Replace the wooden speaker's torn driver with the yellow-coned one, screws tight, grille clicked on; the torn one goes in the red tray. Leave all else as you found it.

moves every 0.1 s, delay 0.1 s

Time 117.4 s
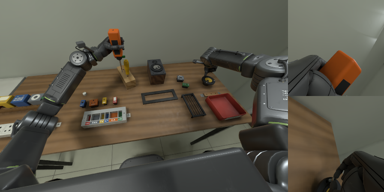C553 R610614382520596481568500573001t515528591i515546592m506537561r492533555l482533549e595547301 L473549362600494495496521402026t520497604i517456599m504462592r491463591l476457590e400585277

hold
hold
hold
R499501499496500503500
R499503499494500504500
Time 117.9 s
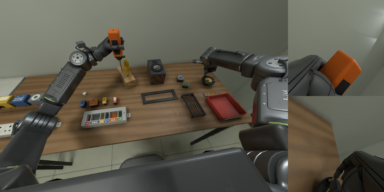C553 R610614382519596480568501573001t515528591i515546592m506537561r492533555l482533549e595547301 L473549362600494495496521402026t520497604i517456599m504462592r491463591l476457590e400585278

R500503499494500504500
R501502498
R502502498
R503502498
hold
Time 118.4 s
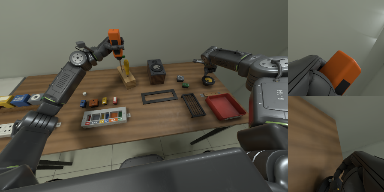C553 R611616382516596475568507573001t515528591i515546592m506537561r492533555l482533549e593548302 L473549362600494495496521402026t520497604i517456599m504462592r491463591l476457590e400585278

R500501498
hold
hold
hold
R499501498
R499503499
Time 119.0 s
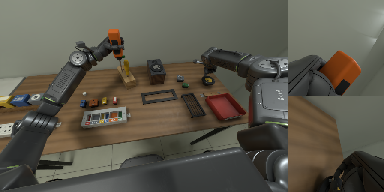C553 R611617382516596475568507573001t515528591i515546592m506537561r492533555l482533549e593549302 L473549362600494495496521402026t520497604i517456599m504462592r491463591l476457590e400585277

R499503499
hold
hold
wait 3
Rt500499500i500501500
Rt500498500i500502500
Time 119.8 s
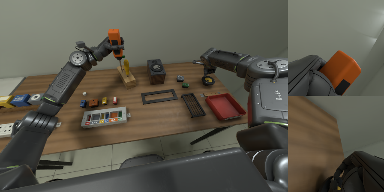C553 R611618382516596475568507573002t515528591i515546592m506537561r492533555l482533549e593549303 L473549362600494495496521402026t520497604i517456599m504462592r491463591l476457590e400585277

Rt500497500i500503500
Rt500495500i499507500
Rt500493501i499510500m500500501r500500501l500500501
Rt500496500
hold
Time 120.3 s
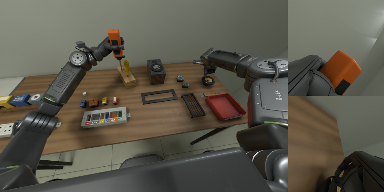C553 R611618382516596475568507573010t514523591i515553592m506537561r492533555l482533549e593549303 L473549362600494495496521402026t520497604i517456599m504462592r491463591l476457590e400585277

hold
R499498498
R499492498
R498486498
R491482498501497501500
R481482498502493502500
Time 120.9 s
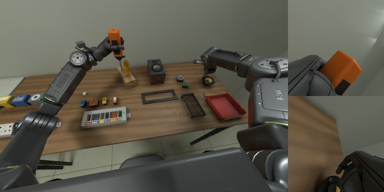C553 R610616382516596475568507573014t514521591i514558592m506537562r492533555l482533550e594548302 L473549362600494495496521402026t520497604i517456599m504462592r491463591l476457590e400585277

R465483497503488504500
R452484497504484505500
R444485496504481506500e507487493
R441486496504479506500
R439486496504479507500
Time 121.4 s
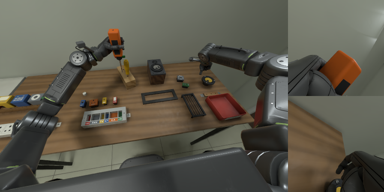C553 R596610381515597482554507584014t514521591i514558592m506537562r492533555l482533550e597544299 L473549362600494495496521402026t520497604i517456599m504462592r491463591l476457590e400585278

R439486496504479507500
R439486496505479507500
R440486496505479507500e496495503
R440486496505479507500e494493504
R440486497504479507500
